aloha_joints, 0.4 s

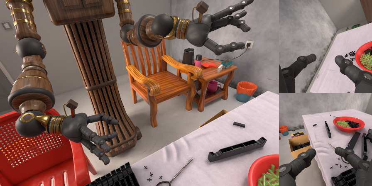R joints 28 5 42 86 -68 -20, 660 -82 204, 37 89 -26, 93 -36 7, 36, tips 0 -28 144, 23 100 131, 0 26 146, -23 100 131. L joints 19 -7 86 -66 -43 106, 741 318 415, 80 58 -15, 37 -67 -64, 36, tips 0 28 145, 23 -99 132, 0 -26 146, -23 -99 132. Torso joints 930. Camera 990 -112 528, -78 32 -54, 44 89 -11
[0.338, -0.130, 1.506, -1.149, -0.759, 1.842, 0.28, 0.000, 0.028, 0.145, 0.023, -0.099, 0.132, 0.000, -0.026, 0.146, -0.023, -0.099, 0.132, 0.486, 0.085, 0.737, 1.495, -1.185, -0.345, 0.29, 0.000, -0.028, 0.144, 0.023, 0.100, 0.131, 0.000, 0.026, 0.146, -0.023, 0.100, 0.131, 0.930]

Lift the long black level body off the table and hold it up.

[0.658, -0.206, 1.179, -1.025, -1.075, 2.266, 0.28, 0.000, 0.027, 0.145, 0.023, -0.102, 0.129, 0.000, -0.025, 0.147, -0.023, -0.102, 0.129, 0.531, 0.065, 0.653, 1.468, -1.176, -0.341, 0.29, 0.000, -0.028, 0.145, 0.023, 0.104, 0.128, 0.000, 0.026, 0.146, -0.023, 0.104, 0.128, 0.930]
